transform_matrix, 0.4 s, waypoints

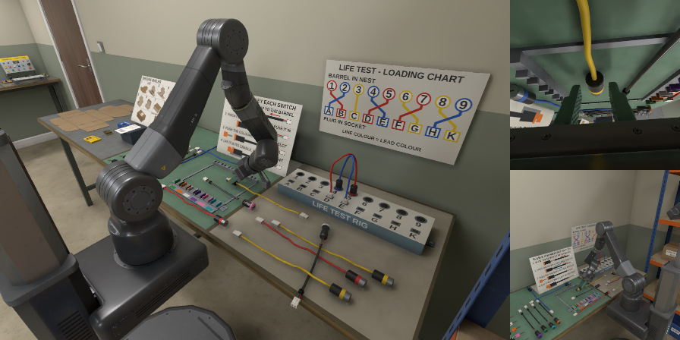R 495 80 33, 0 71 -71, -100 1 0, 35. Base. Camera -145 -575 605, 65 56 -51, 64 -76 -2
matrix: -0.007 -1.000 0.003 0.495 -0.709 0.007 0.706 0.080 -0.706 0.003 -0.709 0.033; gripper: 0.035
base: 0.000 0.000 0.000

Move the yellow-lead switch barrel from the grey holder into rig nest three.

matrix: -0.006 -1.000 0.003 0.495 -0.708 0.007 0.706 0.089 -0.706 0.002 -0.708 0.017
